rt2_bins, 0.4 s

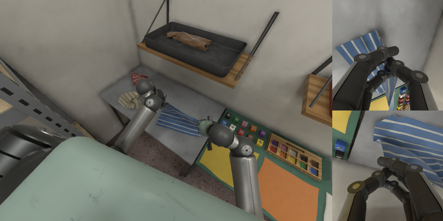R 489 -39 138, 59 17 -79, -38 92 -9, 0, tips 0 -2 143, 23 -7 142, 0 9 149, -23 -9 142. L 542 230 137, 43 -15 -89, 84 -28 46, 0, tips 0 4 143, 23 9 142, 0 -12 150, -23 9 142. Base. Head 23 54. Camera 120 29 714, 53 22 -81, 39 -92 0

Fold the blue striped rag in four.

0 128 128 128 128 128 128 255 128 128 128 128 128 128 128 128 128 128 128 128 128 128 128 128 128 128 255 128 128 128 128 128 128 128 128 128 128 128 128 128 128 128 128 128
